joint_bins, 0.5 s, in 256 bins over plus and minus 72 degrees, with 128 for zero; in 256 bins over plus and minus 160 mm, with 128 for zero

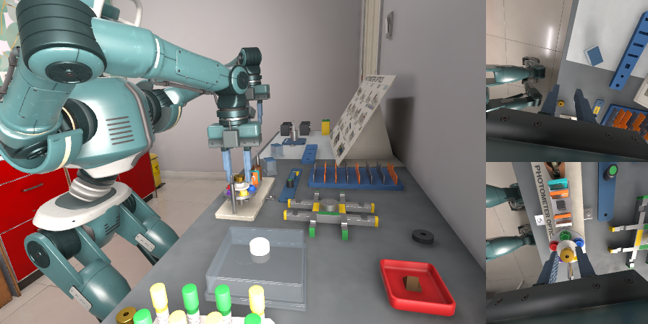R joints 117 22 -111 101 -67 76 155, 430 -58 80, 0 0 -100, 100 10 0, 33. L joints 123 68 -104 116 -71 101 -42, 372 303 147, -1 0 -100, 100 0 -1, 30. Torso joints 251. Base. Camera 633 -615 290, -31 91 -29, 95 30 -8

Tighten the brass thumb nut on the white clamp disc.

120 131 138 129 121 135 32 76 128 128 128 128 128 128 128 69 127 128 128 128
